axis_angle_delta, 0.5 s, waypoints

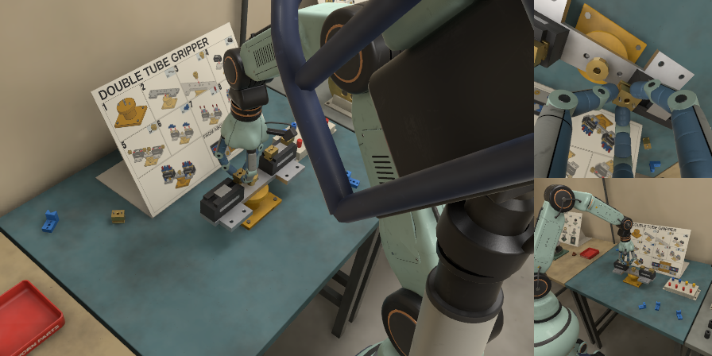R 451 -170 133, -1 1 -100, 1 100 1, 17, tips 0 -14 145, 15 9 146, -16 9 146. Base. Camera -33 484 889, 39 -61 -69, -79 -60 8

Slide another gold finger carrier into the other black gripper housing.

position: 0.0 1.2 -0.1; gripper: 0.2; thumb: 0.0 0.3 -0.2; index: -1.4 -0.4 -0.7; middle: 1.3 -0.3 -0.5
base: 0.0 0.0 0.0
